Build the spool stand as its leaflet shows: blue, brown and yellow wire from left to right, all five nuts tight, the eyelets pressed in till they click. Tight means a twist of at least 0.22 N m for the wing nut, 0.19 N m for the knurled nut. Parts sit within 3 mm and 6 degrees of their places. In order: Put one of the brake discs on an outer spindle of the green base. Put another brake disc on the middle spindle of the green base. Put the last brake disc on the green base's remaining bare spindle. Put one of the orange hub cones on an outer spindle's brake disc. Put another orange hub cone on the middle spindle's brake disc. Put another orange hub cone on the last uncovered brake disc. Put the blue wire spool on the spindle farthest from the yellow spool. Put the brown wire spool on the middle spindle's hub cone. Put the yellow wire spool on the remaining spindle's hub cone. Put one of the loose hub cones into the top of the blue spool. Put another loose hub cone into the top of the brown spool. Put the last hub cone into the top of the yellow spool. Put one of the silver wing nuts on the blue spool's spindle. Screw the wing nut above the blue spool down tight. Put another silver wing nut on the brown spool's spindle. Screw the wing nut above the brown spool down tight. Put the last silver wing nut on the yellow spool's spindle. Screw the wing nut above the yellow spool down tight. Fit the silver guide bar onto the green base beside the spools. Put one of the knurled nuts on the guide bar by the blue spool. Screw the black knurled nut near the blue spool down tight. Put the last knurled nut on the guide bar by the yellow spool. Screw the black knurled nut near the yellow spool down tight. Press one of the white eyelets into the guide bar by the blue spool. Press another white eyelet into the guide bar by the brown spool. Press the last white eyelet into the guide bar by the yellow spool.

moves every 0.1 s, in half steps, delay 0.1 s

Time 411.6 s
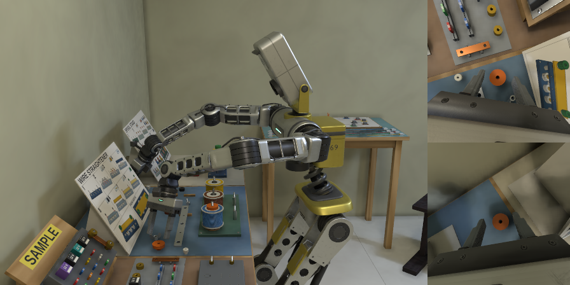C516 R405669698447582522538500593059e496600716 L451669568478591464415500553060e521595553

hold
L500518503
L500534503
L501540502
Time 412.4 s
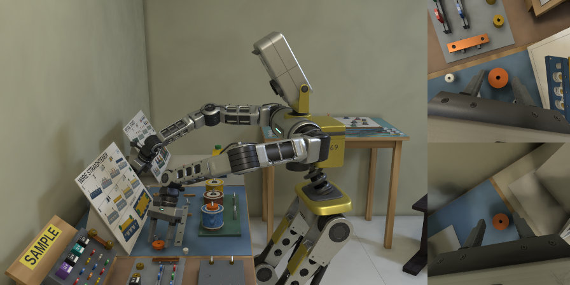C516 R405669698447582522538500593059e496600716 L451677568478591464415500553060e520599554

L500500500500500500474
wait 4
L500500500500500500490
hold
hold
L504474505
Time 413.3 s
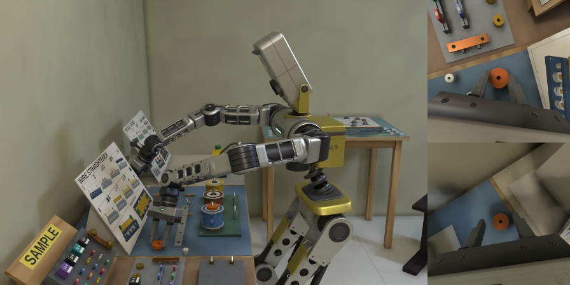C516 R405669698447582522538500593059e496600716 L451677568478591464415500553041e520599554

L510448512e508464494
L524434532
L541436555
L552442569
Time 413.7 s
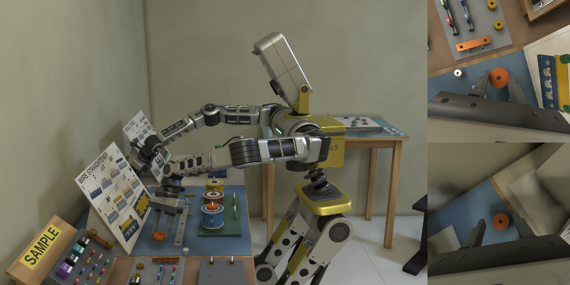C516 R405669698447582522538500593059e496600716 L453668572477591464415499553041e521593553

L557450575
L558456579
L559460581
L561464582
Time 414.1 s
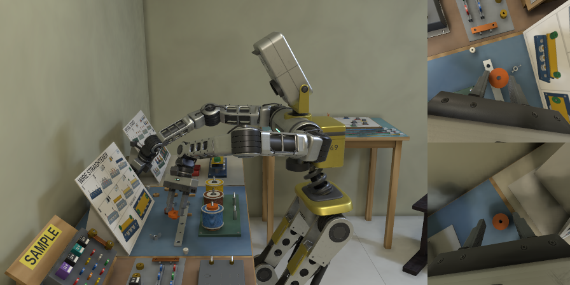C516 R405669698447582522538500593059e496600716 L465657587477590464415499553041e522586554

L561466582e488470536
L561468582e488470541
L562472584e486474548
L564476582
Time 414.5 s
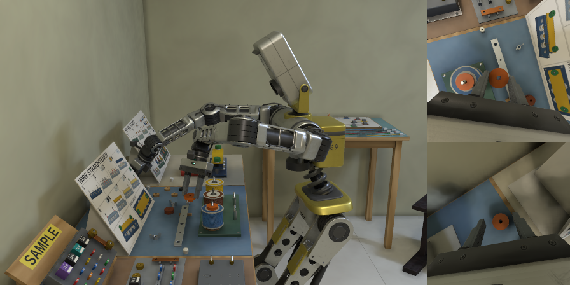C516 R405669698447582522538500593059e496600716 L478649605477590464415499553041e520579562

L562476584
L559484581
L553492570
L537506547
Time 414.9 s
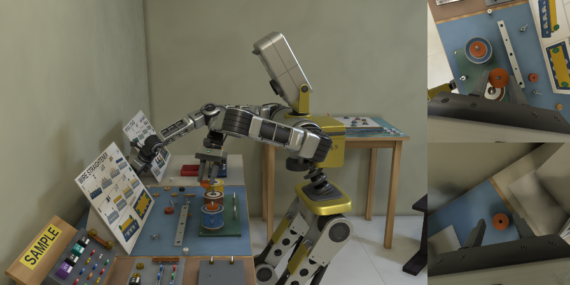C516 R405669698447582522538500593059e496600716 L490644621477590464415500553041e516575574

L519516526
L506514510
L501506502
hold
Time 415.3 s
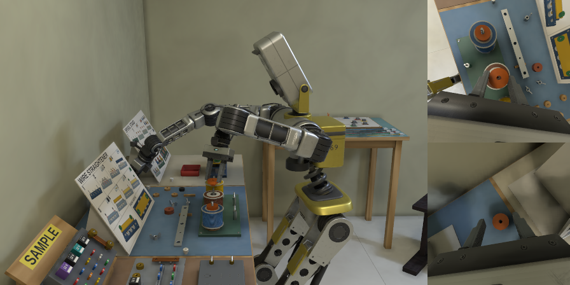C516 R405669698447582522538500593059e496600716 L497646630478591464415500553041e515576581

hold
L500506503
L500512503
L500516503
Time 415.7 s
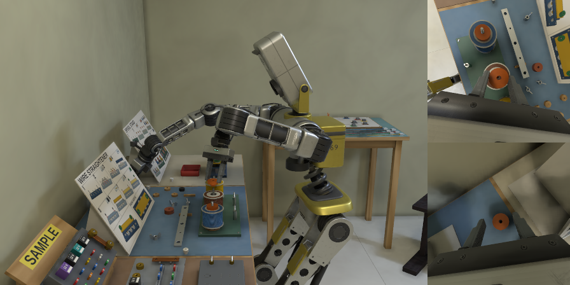C516 R405669698447582522538500593059e496600716 L497647630478591464415500553041e515576581

L500514500
L500516500
L500520500
L500524500
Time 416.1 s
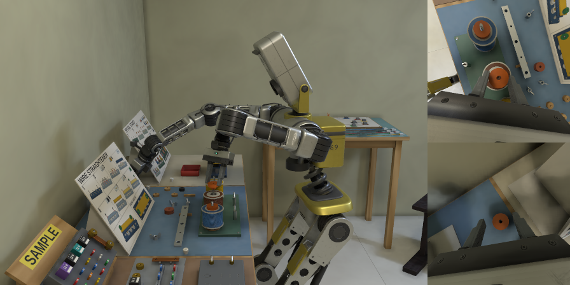C516 R405669698447582522538500593059e496600716 L497650630478591464415500553041e514578581

L500526500
L500528500
L501528502
L500516500
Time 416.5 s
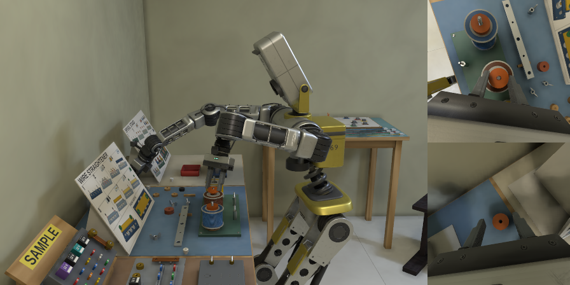C516 R405669698447582522538500593059e496600716 L497655630478591464415500553041e513581582

hold
L500500500
hold
L501500502500502500515
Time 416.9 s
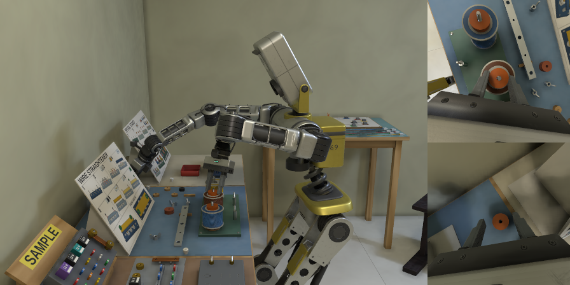C516 R405669698447582522538500593059e496600716 L497658630478591464415500553041e512582582

hold
hold
hold
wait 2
R500518500 L497478500500506500500
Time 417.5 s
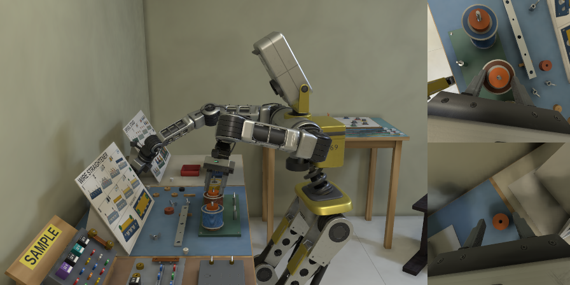C516 R405669698447582522538500593059e496600716 L497658630477591464415500553056e512582582

R500536500 L497454500500516500500
R500540500 L493444498500526500500
R500530500500500500474 L491444495500534500500
R500516500 L486446493500536500500
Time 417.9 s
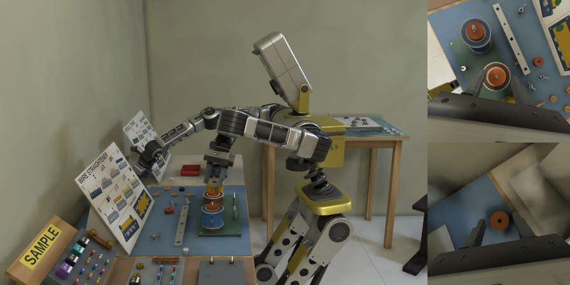C516 R405675698447582522538500593059e495604715 L496648630472591468424500565056e514578579

L484446490500536500500
L478450487500538500500
L476454484500538500500
R500502500500500500492 L472456479500538500500e527484454
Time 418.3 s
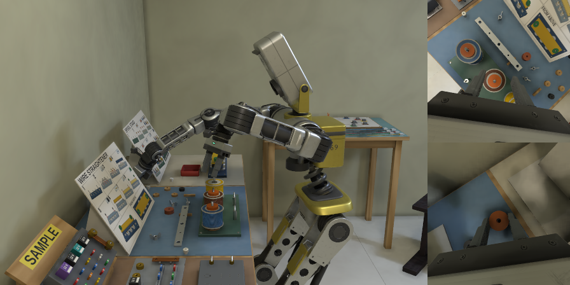C516 R405677698447582522538499593040e495605714 L492637627465591477445500584056e519573571

L470460476500538500503
L467466473500536500500
L463470471500536500500
L462476470500538500500
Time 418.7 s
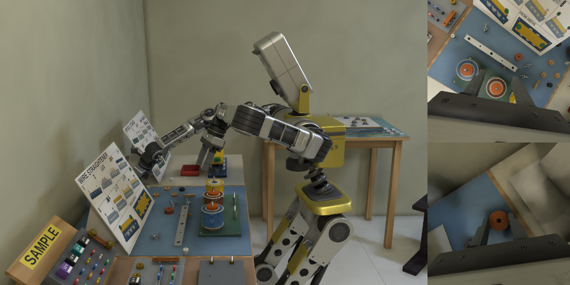C516 R405677698447582522538499593040e495605714 L485629622460591488470500595059e524571560

L462480467500538500500
L461484465500538500500
L459488467500538500500
L459492467498538501500
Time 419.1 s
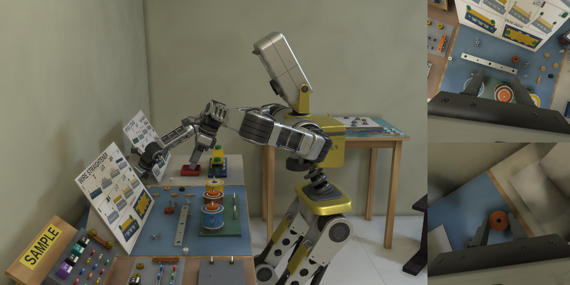C516 R405677698447582522538499593040e495605714 L478625616458591498495499600059e529574550

L461494465498538501500
L459498464500538500500
L459502464500538500500
L461506465500538500500
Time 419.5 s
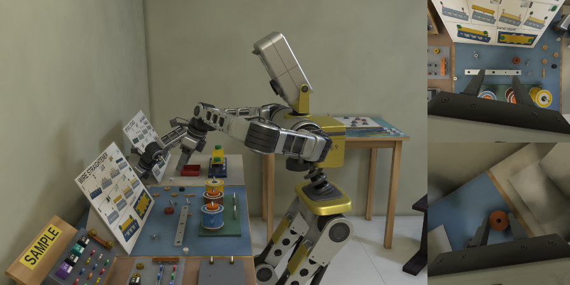C516 R405677698447582522538499593040e495605714 L468623607460591512527499596059e533580544

L461508465500538500500
L461512465498538501500
L463516465498538501500
L465518467500538500500
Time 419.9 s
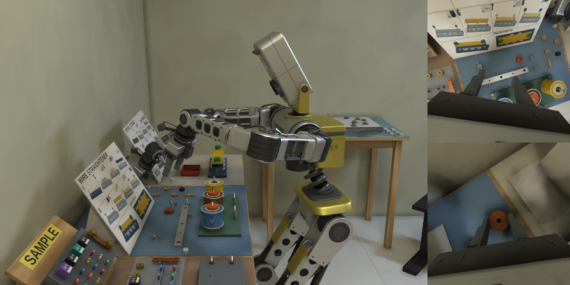C516 R405677698447582522538499593040e495605714 L460626600464591522553500585059e533585541

L465522467500536500500
L466528469500538500500
L468530472500538500500
L471534472498538501500
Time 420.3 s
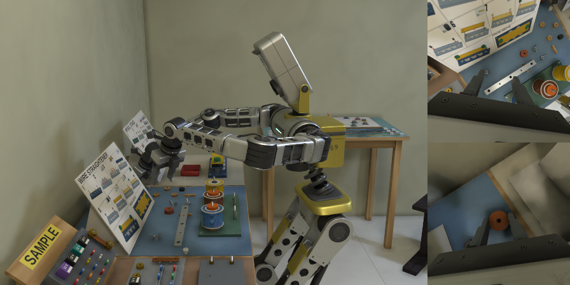C516 R405677698447582522538499593040e495605714 L452631593472591532574499567059e531591541

L474538475498538501500
L478544480500538500500
L483548483500536500500
L490548488500534500500
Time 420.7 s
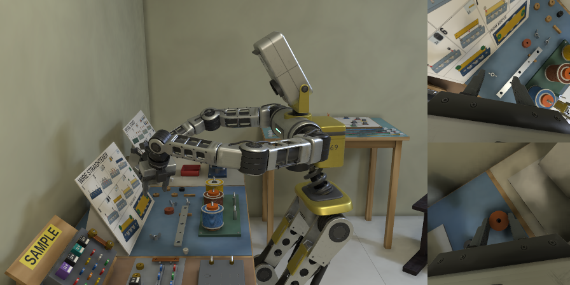C516 R406677698447582522538499593040e495605714 L448638588481591537588499547059e526596546

L495542494500530503500
L499526498500518503500
L499508498500506500500
L500500500
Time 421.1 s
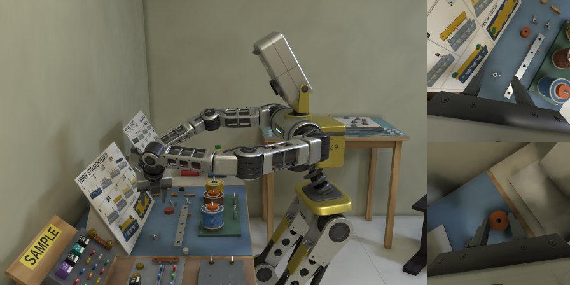C516 R406677698447582522538499593040e495605714 L446647586488591541596500527059e523601549

hold
R500496500500498500500
R500474500500492500500
R502444499498486501500
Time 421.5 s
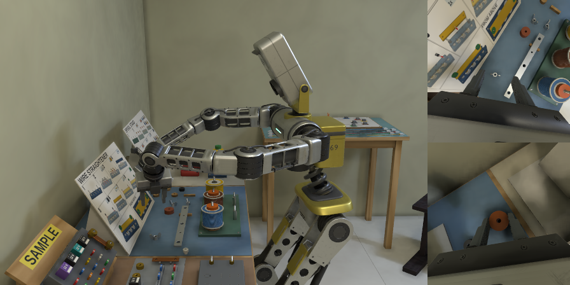C516 R406676697447582521536499593040e495605714 L446647586489591541596500527059e523601549

R510420494498478501500 L500498500
R521412488500468500500
R533412483500464500500
R543418480499464498500e530440558
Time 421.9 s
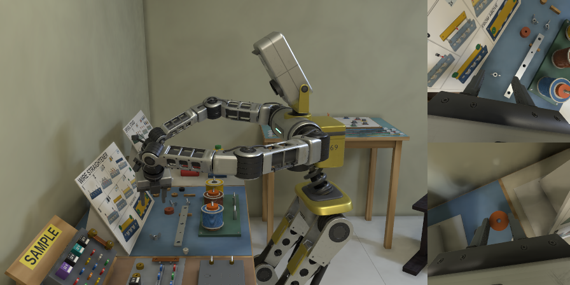C516 R408661696444582512521500598040e498594724 L446647586489591541596500527059e523601549

R553424476500464497500
R561428473502464499500
R565434472500464500500
R569440471499464498500
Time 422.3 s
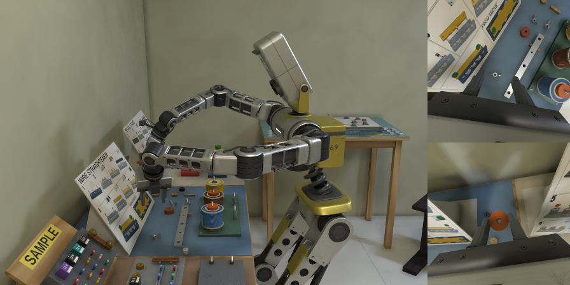C516 R421643690442582495491499600040e505583737 L446647586489591541596500527059e523601549

R575446468499462498500
R578450466499462498500
R581456466502464499500
R584460466502464499500
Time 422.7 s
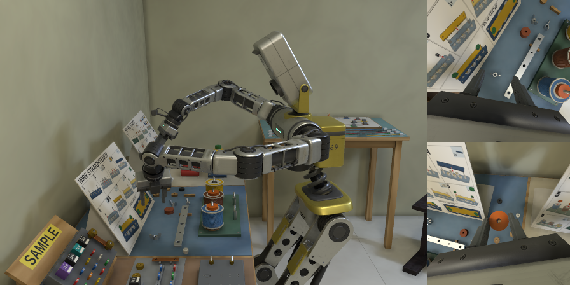C516 R437631684446582479464500593040e514579747 L446647586489591541596500527059e523601549

R587466464499464498500e533490530
R590472464499464498500
R590478464500464497500
R593484464500462497500
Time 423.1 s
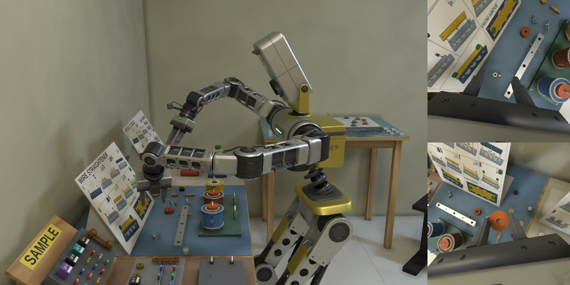C516 R456624676453582466441499581040e521577754 L446647586489591541596500527059e523601549

R594492463499462498500
R594498463500464500500
R593508464500464500500e513502510
R591522466499462498500e511506509
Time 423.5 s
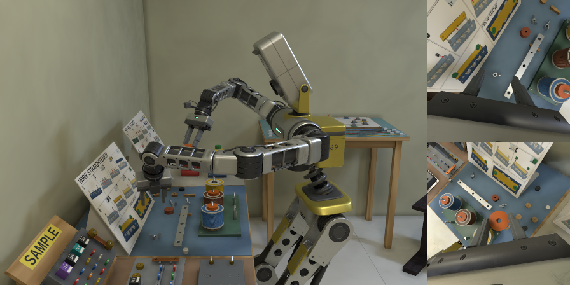C516 R476622669464582455421499562040e525578759 L446647586489591541596500527059e523601549

R585538471500462497500
R576554473500464497500
R560570478499464498500
R542580485500466500500
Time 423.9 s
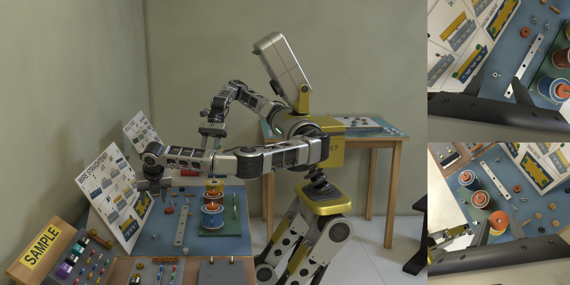C516 R494632662478582447407500538040e526581760 L446647586489591541596500527059e523601549

R525572492500474500500
R510554497500482500500e489516496
R503530500
R500510500500498500500
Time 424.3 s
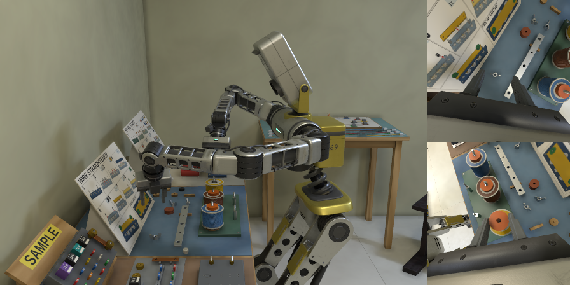C516 R498646661488582444402500521040e523587760 L446647586489591541596500527059e523601549

hold
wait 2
R500506500
R500514500
R500520500
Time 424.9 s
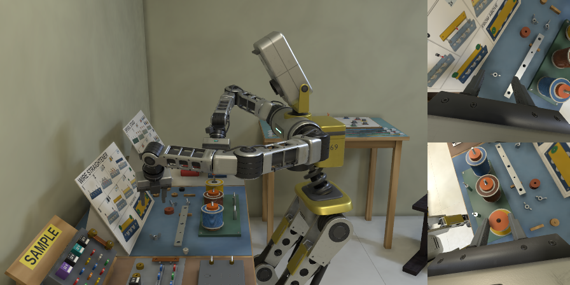C516 R498646661488582444402500521040e523587760 L446647586489591541596500527059e523601549

R500520500
R500524500
R500530500
R500532500
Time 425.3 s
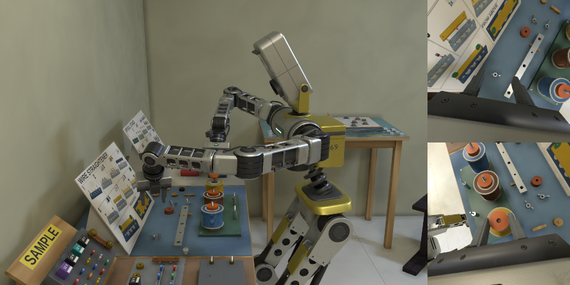C516 R498651661488582444402500521040e522589760 L446647586489591541596500527059e523601549

R500532500
R500520500
hold
hold
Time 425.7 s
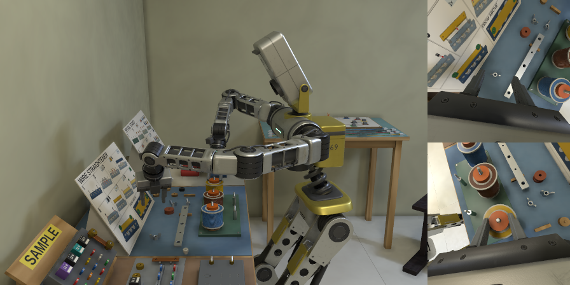C516 R498657661488582444402500521040e520592759 L446647586489591541596500527059e523601549

R500500500500500500516
hold
hold
hold
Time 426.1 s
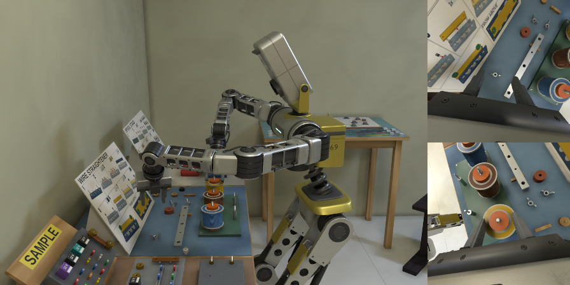C516 R498657661488582444402500521056e520592759 L446647586489591541596500527059e523601549

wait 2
R494474499502504499500
R483450498504508499500
R457452492506514498500e486466477
R426470486506520498503e472466463
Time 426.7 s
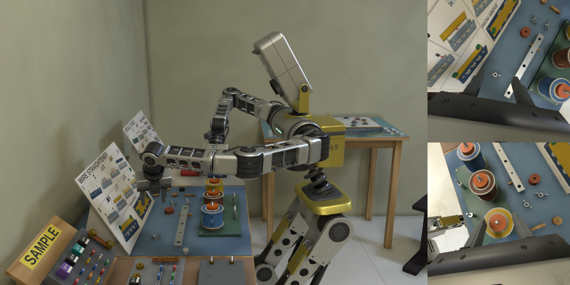C516 R495651660486583446403500525056e520590759 L446647586489591541596500527059e523601549

R405494483509524498500
R395514481510526497500
R395532481510526497500
R399546482509528495500
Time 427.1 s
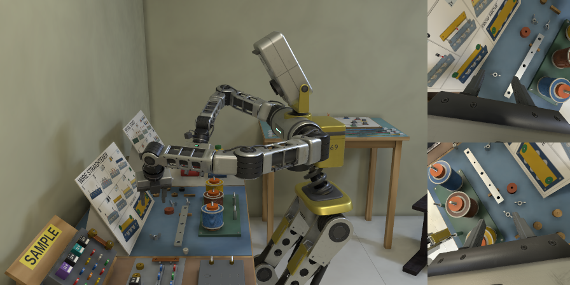C516 R475651656480587455409500542059e512585748 L446647586489591541596500527059e523601549

R412560485507528496500e456516432
R424570488507526496500
R452566493506518498500
R477556498504512499500
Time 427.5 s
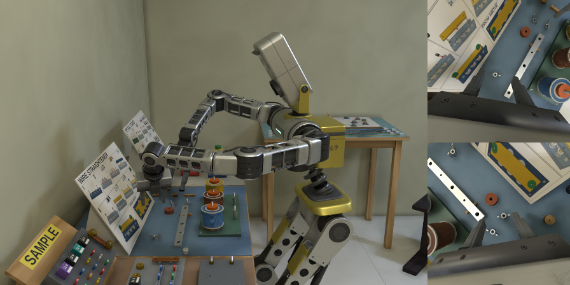C516 R457663653475590464419501558059e503588734 L446647586489591541596500527059e523601549

R493534501
hold
hold
R501500502
R501504502
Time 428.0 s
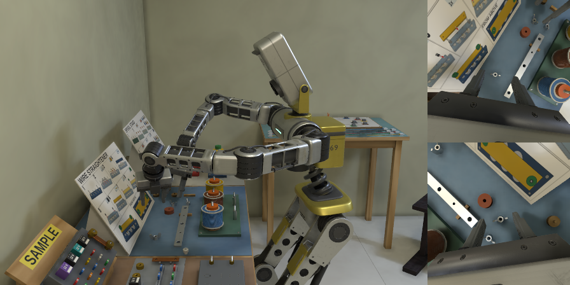C516 R455669653474591466421500561059e500592731 L446647586489591541596500527059e523601549

R501520502500498500500
R500538500500496500500
R500542500
R498536501
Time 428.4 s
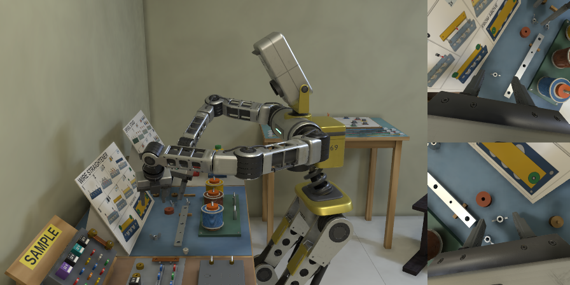C516 R456673653475591466420500560059e500594730 L446647586489591541596500527059e523601549

R500520500
hold
hold
R500500500500500500473
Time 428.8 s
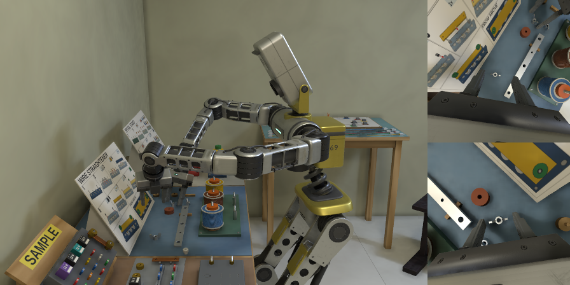C516 R455678653475591466420500560059e499597729 L446647586489591541596500527059e523601549

hold
hold
hold
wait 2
R502472499500492500500
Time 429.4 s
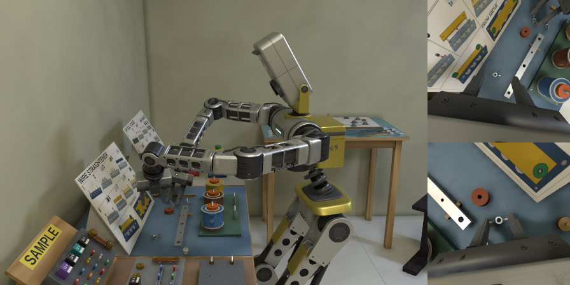C516 R455678653475591466420500560040e499597729 L446647586489591541596500527059e523601549

R503442497500486500500
R506420492500476500500
R513414484502468499500e507466505
R516412476502464499500
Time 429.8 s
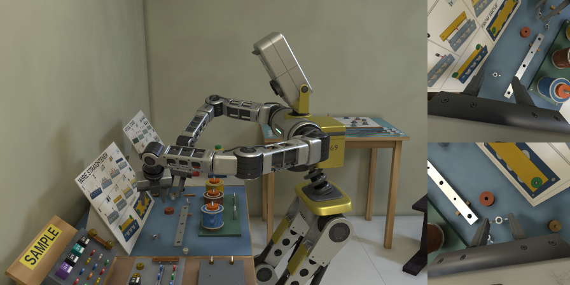C516 R456668652478591464414500551040e501593732 L446647586489591541596500527059e523601549

R523414468500464500500
R529418463500464500500
R532420457500462500500
R534426451499462498500
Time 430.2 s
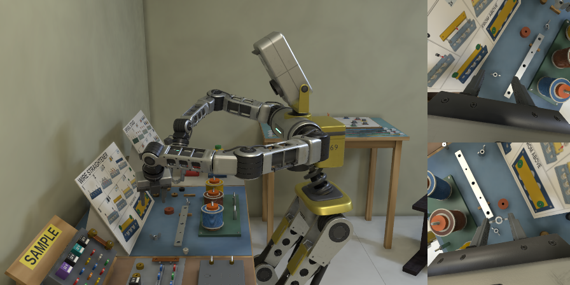C516 R461649646489591460404500526040e501587731 L446647586489591541596500527059e523601549

R538432445499464498500
R542440441500464500500
R545444439500464500500
R547450435500464500500
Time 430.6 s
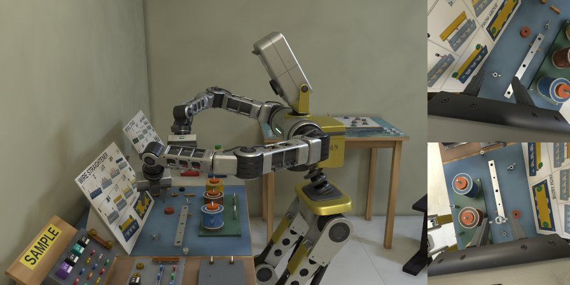C516 R469634635501591458400500499040e500583723 L446647586489591541596500527059e523601549

R550458432500464500500e494480437
R552470428500464500500
R553480427500464500500
R555498425500466500500
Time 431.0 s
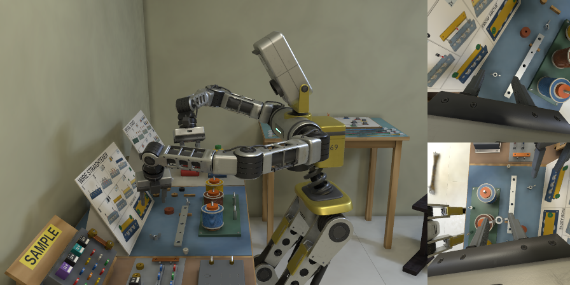C516 R480625620512591460404500471040e499579710 L446647586489591541596500527059e523601549

R553514427499466498500
R547538435499464498500
R539556444498464501500
R529574463498464501500
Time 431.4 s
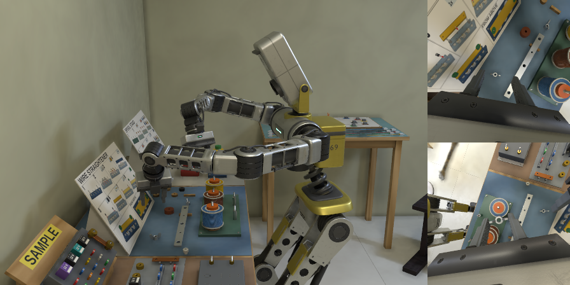C516 R490626606522591464413501450040e498582694 L446647586489591541596500527059e523601549

R520580478500466500500
R509572489500474500500
R505556496500484500500
R503530500500492500500
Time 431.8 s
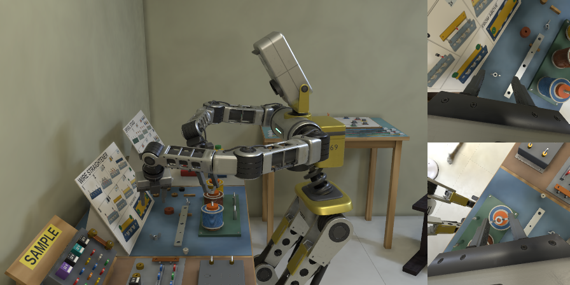C516 R496644599531591471431500428040e498593684 L446647586489591541596500527059e523601549

hold
R498500501
hold
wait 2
R500504500
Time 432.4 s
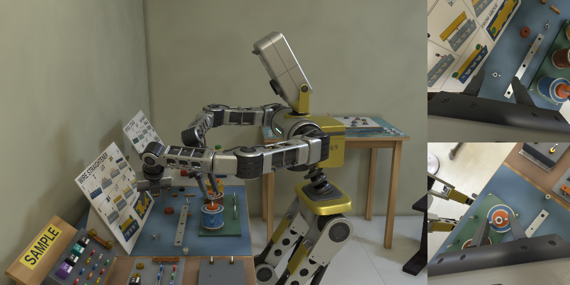C516 R496648599532591472433500426040e498595684 L446647586489591541596500527059e523601549

R499510498
R499514498
R500514500
R500514500
